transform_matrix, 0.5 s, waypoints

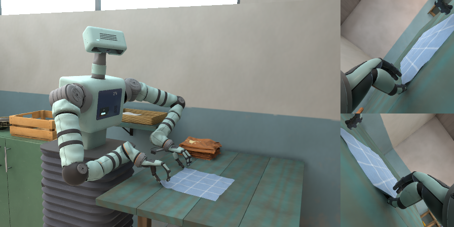R 405 -43 824, 50 -1 -86, 85 16 49, 22, tips 13 22 105, 18 57 106, 3 57 105. L 412 189 824, 50 -1 -87, -85 18 -49, 22, tips 12 -22 105, 18 -56 105, 3 -57 105. Base. Camera 935 -1215 1324, -39 90 -16, 91 40 3
right matrix: -0.135 0.854 0.502 0.405 0.987 0.163 -0.012 -0.043 -0.092 0.494 -0.865 0.824; gripper: 0.022; thumb: 0.013 0.022 0.105; index: 0.018 0.057 0.106; middle: 0.003 0.057 0.105
left matrix: -0.159 -0.851 0.500 0.412 -0.984 0.177 -0.013 0.189 -0.078 -0.494 -0.866 0.824; gripper: 0.022; thumb: 0.012 -0.022 0.105; index: 0.018 -0.056 0.105; middle: 0.003 -0.057 0.105
base: 0.000 0.000 0.000

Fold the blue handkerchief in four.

right matrix: -0.148 0.876 0.460 0.376 0.988 0.156 0.021 -0.046 -0.053 0.457 -0.888 0.834; index: 0.018 0.057 0.105; middle: 0.004 0.058 0.105
left matrix: -0.171 -0.873 0.457 0.392 -0.984 0.173 -0.038 0.193 -0.046 -0.456 -0.889 0.834; thumb: 0.012 -0.021 0.104; middle: 0.003 -0.056 0.105
